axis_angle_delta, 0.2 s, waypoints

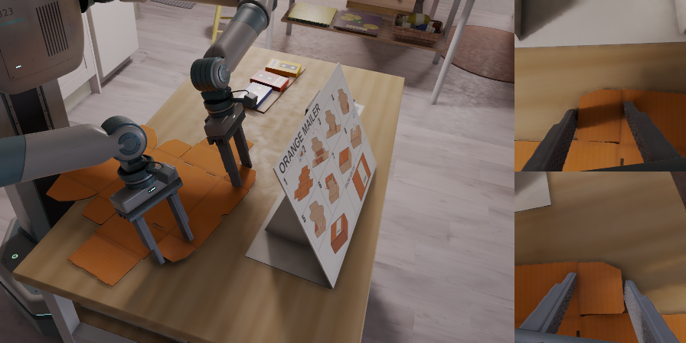R 695 -108 19, 35 6 -94, -6 -99 -8, 67. L 653 162 19, 35 5 -94, 35 -93 8, 67. Base. Camera 1172 -490 768, -44 60 -67, 78 63 6

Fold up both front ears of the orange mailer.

right position: -0.2 1.2 2.2; rotation: 1.00 -0.09 0.00 7.5; gripper: 6.6
left position: 0.2 -1.4 2.3; rotation: -0.95 -0.32 -0.03 7.6; gripper: 6.6
